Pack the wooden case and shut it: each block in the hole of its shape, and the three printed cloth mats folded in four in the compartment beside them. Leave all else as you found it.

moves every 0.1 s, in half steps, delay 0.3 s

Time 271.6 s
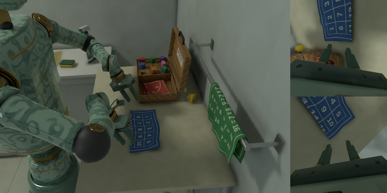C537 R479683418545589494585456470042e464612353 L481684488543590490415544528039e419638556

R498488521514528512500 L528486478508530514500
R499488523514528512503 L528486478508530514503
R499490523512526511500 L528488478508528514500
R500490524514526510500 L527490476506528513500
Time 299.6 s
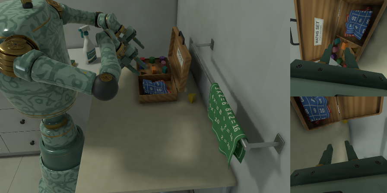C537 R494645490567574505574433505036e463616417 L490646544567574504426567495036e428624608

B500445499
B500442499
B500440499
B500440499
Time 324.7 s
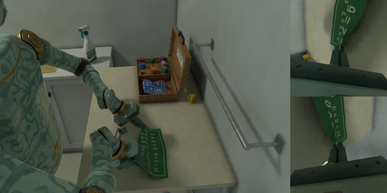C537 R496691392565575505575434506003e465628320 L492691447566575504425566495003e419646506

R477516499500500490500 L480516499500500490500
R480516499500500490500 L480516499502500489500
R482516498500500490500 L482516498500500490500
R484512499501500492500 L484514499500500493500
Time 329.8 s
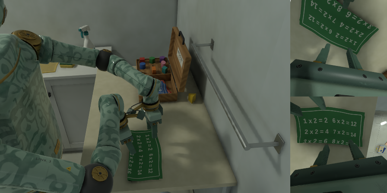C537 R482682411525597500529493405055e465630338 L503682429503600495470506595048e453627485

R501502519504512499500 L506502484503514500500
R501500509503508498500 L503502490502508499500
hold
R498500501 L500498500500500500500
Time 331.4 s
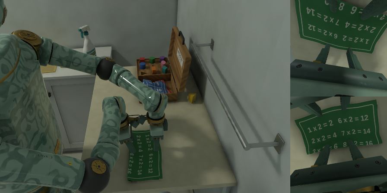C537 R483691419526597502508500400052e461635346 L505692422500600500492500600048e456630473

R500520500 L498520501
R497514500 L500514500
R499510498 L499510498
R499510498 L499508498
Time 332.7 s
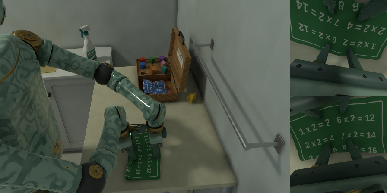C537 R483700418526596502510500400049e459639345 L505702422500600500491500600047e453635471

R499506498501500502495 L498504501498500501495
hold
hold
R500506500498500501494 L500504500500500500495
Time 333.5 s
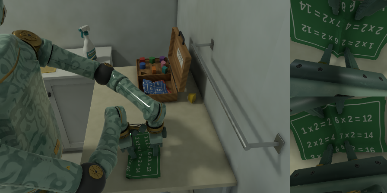C537 R483700418526597502510500401034e459639345 L505702422500600500491500600034e453635471

hold
R499506498500500500495 L499504498500500500495
hold
hold
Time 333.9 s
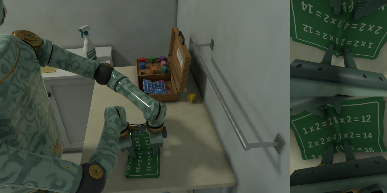C537 R483700418526597503510500401029e459639345 L505702422500600500491500600029e453635471

R499506498498500501494 L500504500500500500494
hold
R500506497498500501494 L499504498498500501495
hold
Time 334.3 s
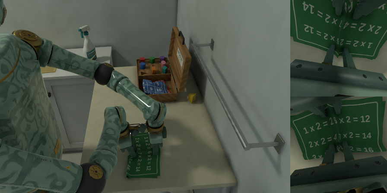C537 R483700418526596503510500401019e459640345 L505702422500600500491500600019e453635471

hold
R500508497500500500495 L498504501500500500495
hold
hold
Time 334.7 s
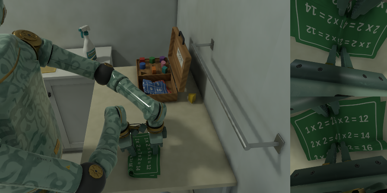C537 R483700418526597503510500401014e459639345 L505702422500600500491500600014e453635471

R499508498498502501495 L500504500500500500495
R500508497498502501495
R499508498
hold
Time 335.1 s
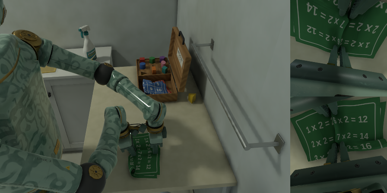C537 R483700418526596503510500400006e459640345 L505702422500600500491500600003e453635471

hold
R499508498500500500490
hold
hold
hold
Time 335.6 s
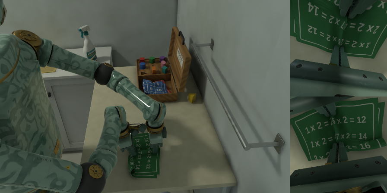C537 R483700418526596502509500400006e459639345 L505702422500600500491500600003e453635471

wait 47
R499506498 L500502500
R499504498 L500498500
R498500501 L500494500
R498494501 L498488501
R497488500 L498482501
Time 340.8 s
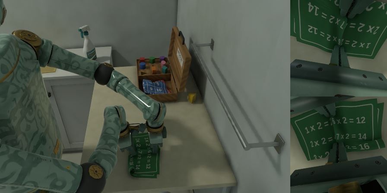C537 R483700418527596502509500400004e459639345 L505702422500600500491500600003e453635471

R499484498 L500480500
R500480500 L500480500
R500480500 L500478500
R500480500 L500478500
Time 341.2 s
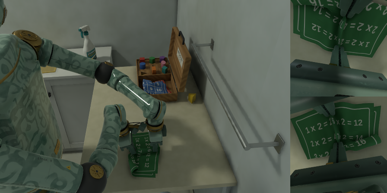C537 R483698418526596502509500400002e459639345 L505699422500600500491500600003e454634472

R500478500 L499480498
R498478501 L497480500
R500480500 L498480501
R500480500 L500480500
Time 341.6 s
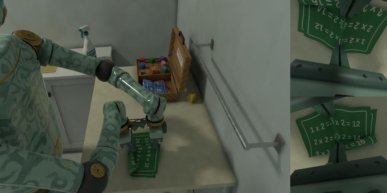C537 R483694418526596502509500400002e461637345 L505694422500600500491500600003e455632473

R499480498 L500480500
R499480498 L500480500
R498482501 L499480498
R498482501 L497482500
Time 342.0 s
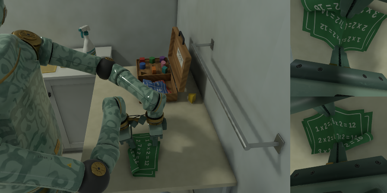C537 R483689418526596502509500400002e462635344 L505690422500600500491500600003e455630474

R498484501 L498486501
R500488500 L500490500
R500492500 L500492500
hold
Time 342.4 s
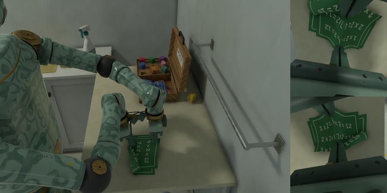C537 R483685418526596502509500400002e463633344 L505686422500600500490500600003e456628475

hold
hold
L499500498
hold
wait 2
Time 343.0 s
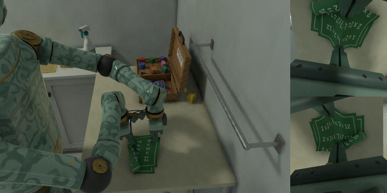C537 R483684418526596502509500400002e464632344 L505685422500600500490500600003e456627475

R499502498 L499504498
R499506498 L499506498
R500510500 L498510501
R500512500 L498514501
R498516501 L500518500
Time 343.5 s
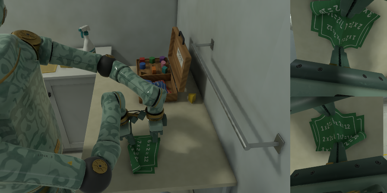C537 R483684418526597502509500400002e463632344 L505686422500600500490500600003e456628475

R498520501 L499520498
R499520498 L499520498
R499520498 L500520500
R500520500 L500520500
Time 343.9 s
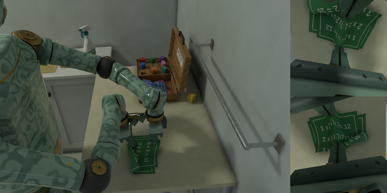C537 R483688418526597502509500400002e463634344 L505689422500600500490500600003e456629474

R500520500 L498520501
R497520500 L500520500
R497520500 L499520498
R500520500 L499520498
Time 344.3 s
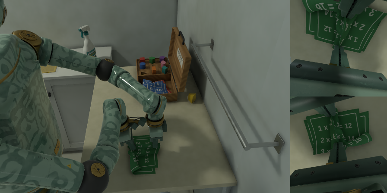C537 R483692418526597502509500400002e461636345 L505694422500600500491500600003e455631473

R500518500 L500518500
R500516500 L500516500
R498514501 L499514498
R497512500 L497512500
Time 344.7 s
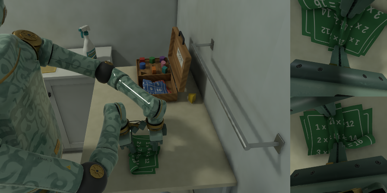C537 R483697418526597502509500400002e460638345 L505698422500600500491500600003e454633472

R499510498498500501510 L498508501500500500505
R499512498500500503506 L500506503
L500504500500500500507
R499502498500500500504 L500504500
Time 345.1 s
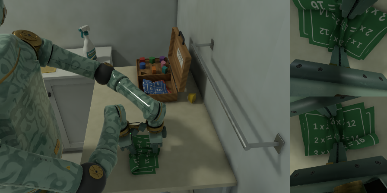C537 R483699418527596502509500400002e459639345 L505701422500600500491500600004e453635471

hold
hold
R500502500500500500507 L500504500500500500507
hold
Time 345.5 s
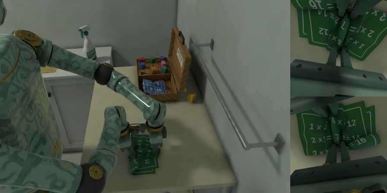C537 R483700418526597502509500400013e459640345 L505701422500600500491500600012e453635471

R500502500500500500507 L500502503500500500507
hold
R500502500500500500507 L498504501500500500507
hold
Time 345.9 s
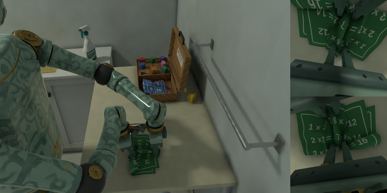C537 R483700418526596502509500400026e459640345 L505701422500600500491500600025e453635471

R499502498501500502506 L498502501500500500507
hold
R500500500500500500507 L501502502500500500507
hold
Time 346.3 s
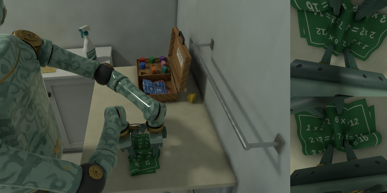C537 R483700418526596502510500400038e459640345 L505702422500600500491500600038e453635471

R500500500500500500506 L498502501500500500506
hold
R499496498500500500503 L498498501500500500503
R499490498 L498492501
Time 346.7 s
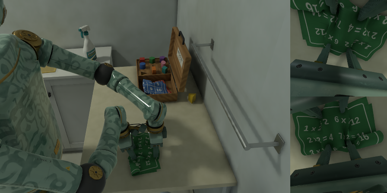C537 R483700418526597503510500400051e459640345 L505701422500600500491500600051e453635471

R500484500 L501484502500500500497
R500474500500500500497 L500474500
R500468500 L500468500
R498466501 L500466500
